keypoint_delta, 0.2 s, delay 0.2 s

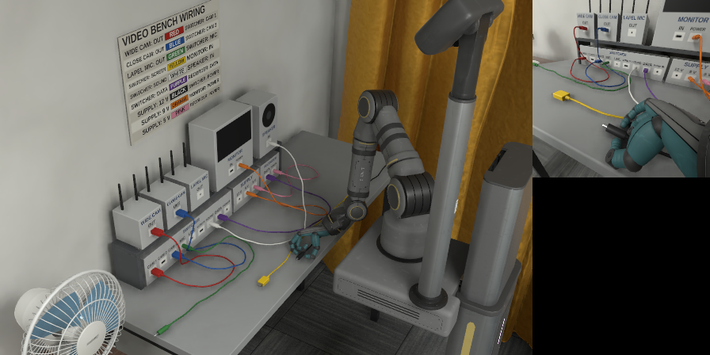R 99 1174 1482, -33 79 -52, -85 0 53, 12, tips 14 22 90, 14 56 91, 6 37 62. Base. Camera 1174, 0 52 85, 100 0 0

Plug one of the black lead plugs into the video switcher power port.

R500501499494500505507500497t501505500i501495500m500500500 B500500500
